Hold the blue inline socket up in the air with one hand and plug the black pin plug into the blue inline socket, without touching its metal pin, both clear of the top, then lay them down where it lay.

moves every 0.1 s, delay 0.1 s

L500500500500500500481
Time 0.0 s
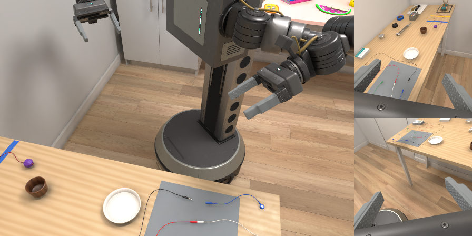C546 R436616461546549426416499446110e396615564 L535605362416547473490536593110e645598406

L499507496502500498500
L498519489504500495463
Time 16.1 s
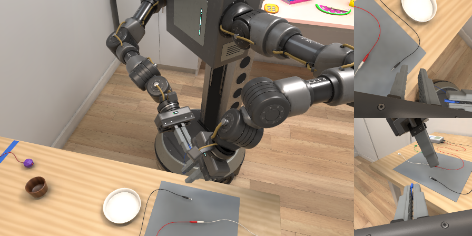C546 R510655367543534416415483450004e447636479 L507654345451587502475484596020e600585362

L496503491492529503500
L497503492493528503500
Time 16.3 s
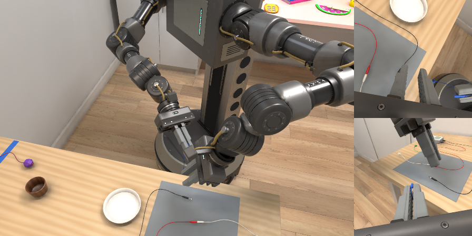C546 R510655367543534416415483450004e447636479 L506655343450586507496490599020e599583362

L498508492493525503500
L498518494494520503500
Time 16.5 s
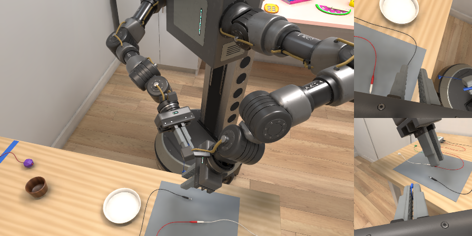C546 R510655367543534416415483450004e447636479 L506656341450586512515495599020e596580361

L499527496496513502500
L500529498
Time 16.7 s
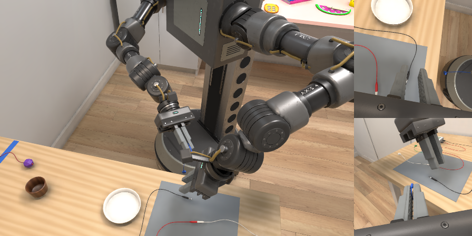C546 R510655367543534416415483450004e447636479 L505660340450585515528499596020e593579360

L500523500
L500512501
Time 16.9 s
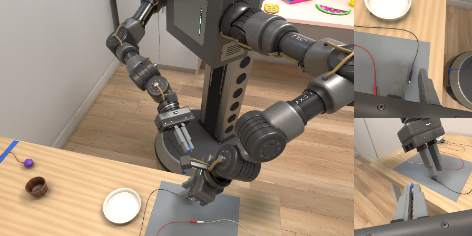C546 R510655367543534416415484450004e447636479 L505667340450585516531500595020e590581359

hold
L500499500
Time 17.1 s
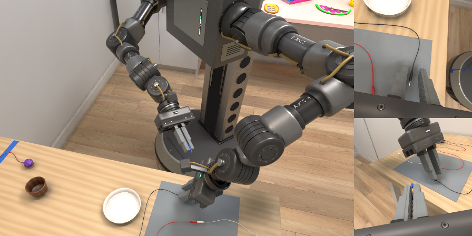C546 R510655367543534416415484450004e447636479 L505668340450585516531500595020e590581359

hold
L500500500
L500501500500501500500
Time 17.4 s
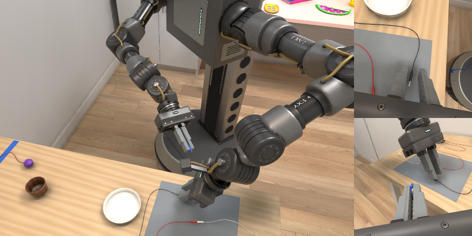C546 R510655367543534416415483450004e447636479 L505668340450585516530500595020e590581359

L500503500
L499504500
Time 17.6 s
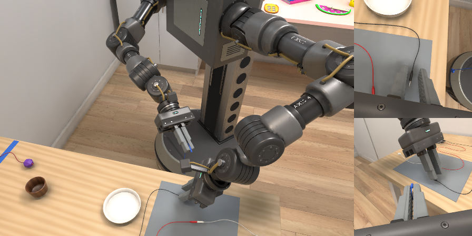C546 R510655367543534416415483450004e447636479 L505668340450585516531500595020e590581359

L500505500
L500505500
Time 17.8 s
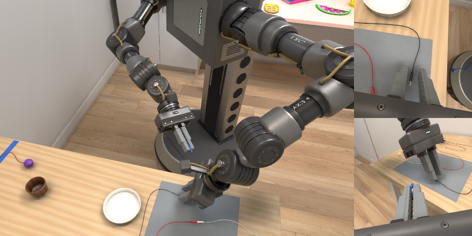C546 R510655367543534416415483450004e447636479 L505669340450585516531500595020e589581359

L501505501
L500504501
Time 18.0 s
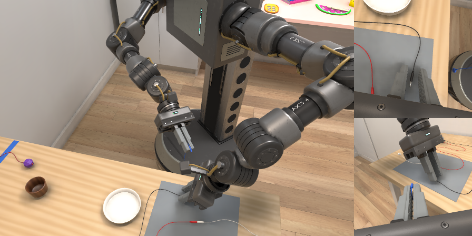C546 R510655367543534416415483450004e447636479 L505670340450585516531500595020e589582358

L500505501
L500505501
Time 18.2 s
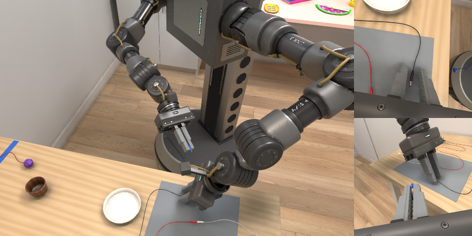C546 R510655367543534416415483450004e447636479 L505671340450585516531500595020e589582358

L500500500
hold
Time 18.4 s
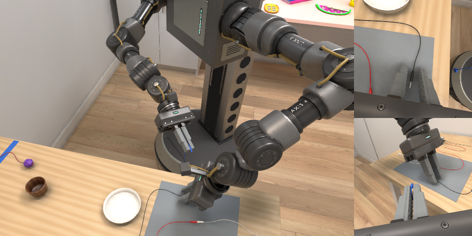C546 R510655367543534416415483450004e447636479 L505671340450585516531500595020e589582358

hold
hold
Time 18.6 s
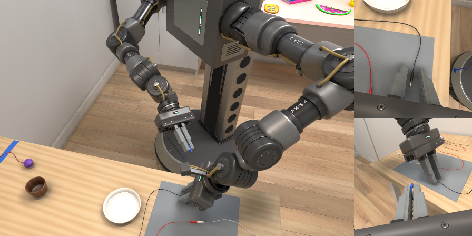C546 R510655367543534416415484450004e447636479 L505671340450585516531500595020e589582358

hold
hold
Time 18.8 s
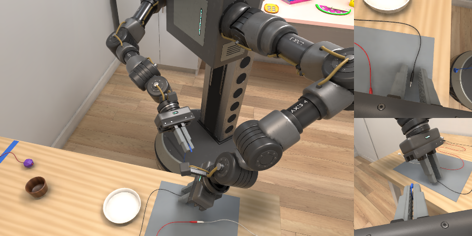C546 R510655367543534416415483450004e447636479 L505671340450585516531500595020e589582358

L500500500500500500480
hold
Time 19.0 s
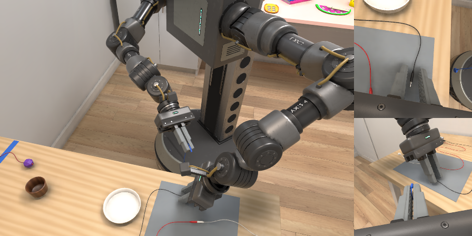C546 R510655367543534416415483450004e447636479 L505671340450585516531500595020e589582358

hold
hold
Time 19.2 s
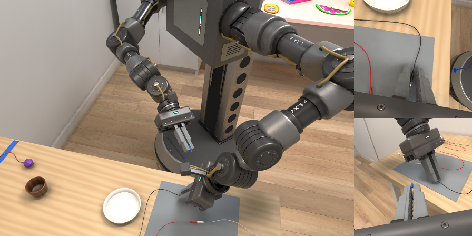C546 R510655367543534416415483450004e447636479 L505671340450585516531500595005e589582358

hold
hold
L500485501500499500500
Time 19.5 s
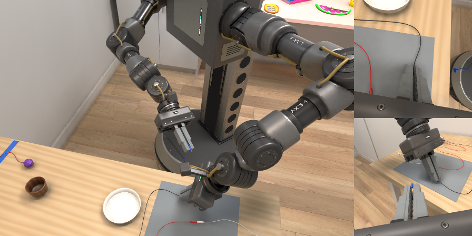C546 R510655367543534416415483450004e447636479 L505671340450585516531500595004e589582358

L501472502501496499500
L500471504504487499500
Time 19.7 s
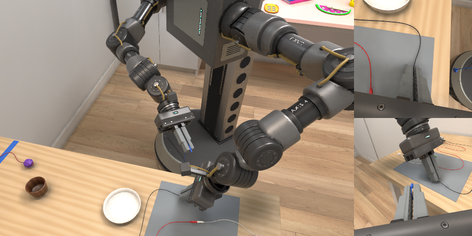C546 R510655367543534416415484450004e447636479 L505670340450585516531500595004e589582358

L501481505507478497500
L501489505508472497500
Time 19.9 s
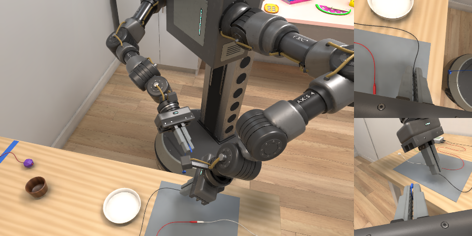C546 R510655367543534416415483450004e447636479 L505663340449585514524498597004e592581360

L501490505508471497500
L501490506508471497500
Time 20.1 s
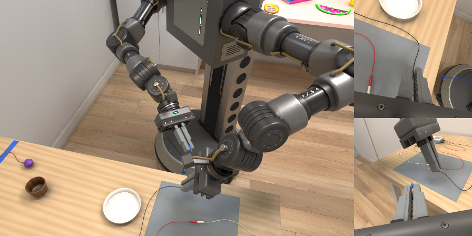C546 R510655367543534416415483450004e447636479 L506661341449586510505492600005e596582361

L502489507508471496500
L502491507508471496500
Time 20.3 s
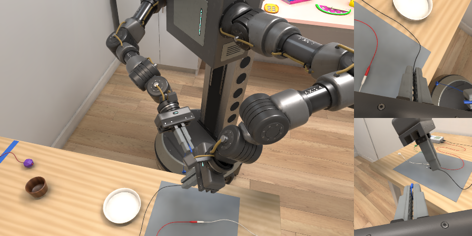C546 R510655367543534416415483450004e447636479 L506659342449586504485486598004e598584361

L502492506508471496500
L502493505508471497500
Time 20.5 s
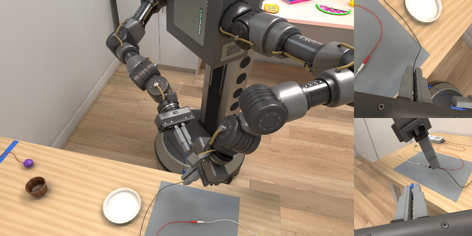C546 R510655367543534416415483450004e447636479 L506657344451587499465482592004e598584362

L502493506508472497500
L502494506508471497500
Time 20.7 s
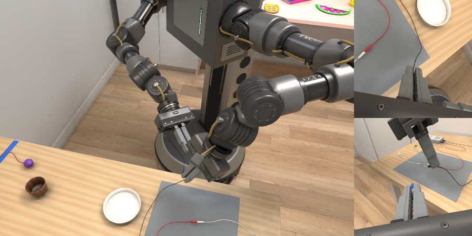C546 R510655367543534416415483450004e447636479 L507656344454589494447478582004e598581362

L502496506508471496500
L502497505508471496500
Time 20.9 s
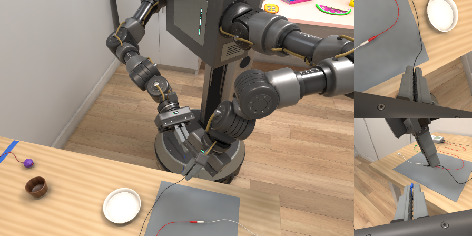C546 R510655367543534416415483450004e447636479 L507655346457590490432475568004e596578362

L502498506509471497500
L502498506509471497500
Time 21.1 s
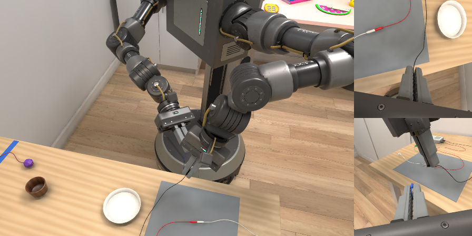C546 R510655367543534416415483450004e447636479 L508654347462592487419474552004e593573362

L502498506508471497500
L502498506508471496500
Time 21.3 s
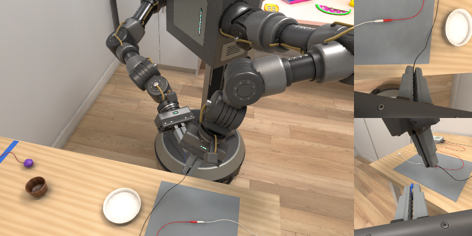C546 R510655367543534416415483450004e447636479 L508654348467593486410473533004e589569362

L502499506508471496500
L502499506508471497500
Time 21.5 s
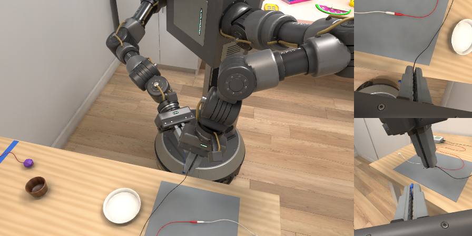C546 R510655367543534416415483450004e447636479 L508653349472595484404474512004e585565362

L502498507508471497500e483489501
L502498506508473497500
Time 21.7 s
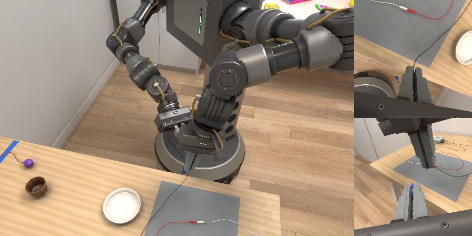C546 R510655367543534416415484450004e447636479 L509653351478596485404476486004e579560363

L502498506507475497500
L501499505506480498500
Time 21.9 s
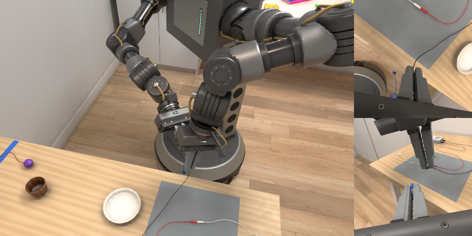C546 R510655367543534416415483450004e447636479 L509653351482597486407479471004e578560363

L501499504504485498500
L501499502502492499500
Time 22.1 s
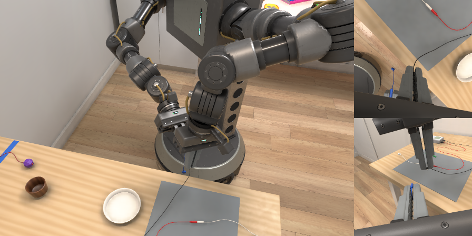C546 R510655367543534416415483450004e447636479 L509653353486598488412482457004e575558363

hold
hold
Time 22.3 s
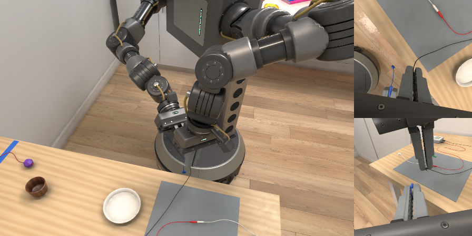C546 R510655367543534416415483450004e447636479 L510652353487599488415483451004e574557363

L500500500500500500500
hold
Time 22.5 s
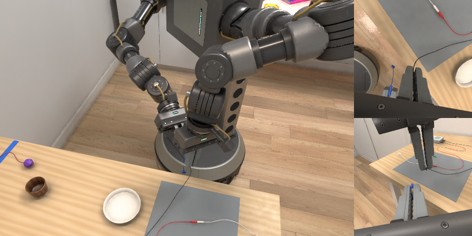C546 R510655367543534416415483450004e447636479 L510652353487599488415483450004e574557363

L503503503
L507508509
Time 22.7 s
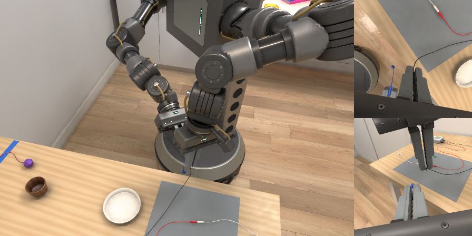C546 R510655367543534416415483450004e447636479 L510653353487599488415483450004e574557363

L511511512
L511510512
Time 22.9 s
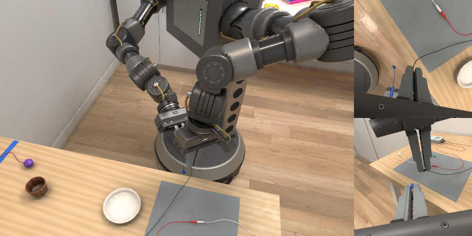C546 R510655367543534416415484450004e447636479 L511654354487599488415483450004e575558363

L509508510
L506506507
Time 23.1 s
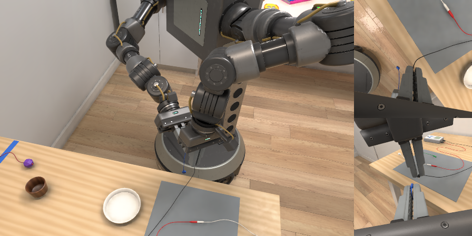C546 R510655367543534416415483450004e447636479 L513656357487598488415483450004e577560363

L503504505
L501501504501500500500
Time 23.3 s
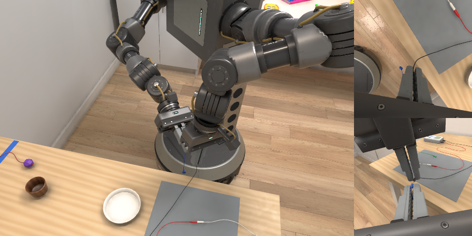C546 R510655367543534416415483450004e447636479 L514657358487598488415483450004e578561362

L499499503
hold
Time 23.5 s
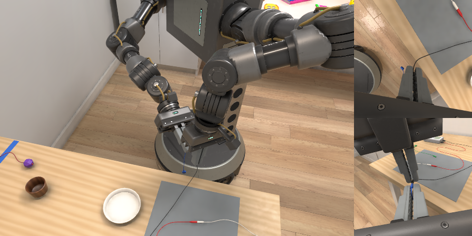C546 R510655367543534416415483450004e447636479 L515658359487599489415483450004e578561362

hold
hold
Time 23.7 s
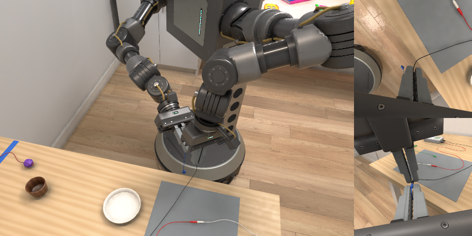C546 R510655367543534416415483450004e447636479 L514658359487599489415483450004e578561362

hold
L500499501
L500499502
L499498503
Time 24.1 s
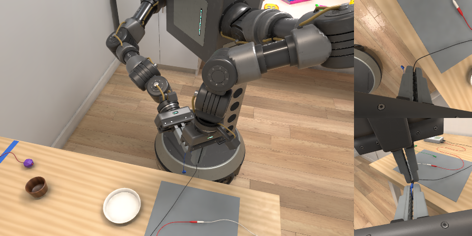C546 R510655367543534416415483450004e447636479 L514658359487599489415484450004e578561362

L499498503
L499498503
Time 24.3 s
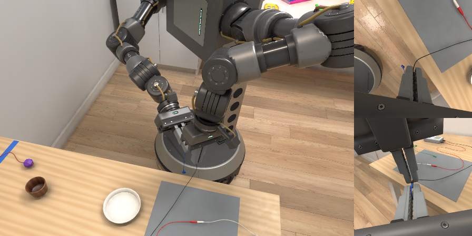C546 R510655367543534416415483450004e447636479 L514657360487599489415483450004e577560362

L499499502
hold
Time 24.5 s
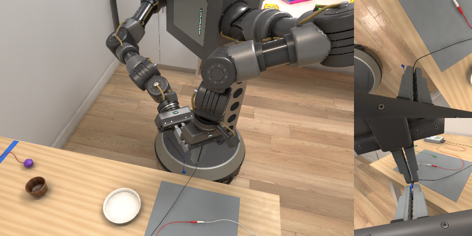C546 R510655367543534416415483450004e447636479 L514657360487599489415483450004e577560363

hold
L499498503
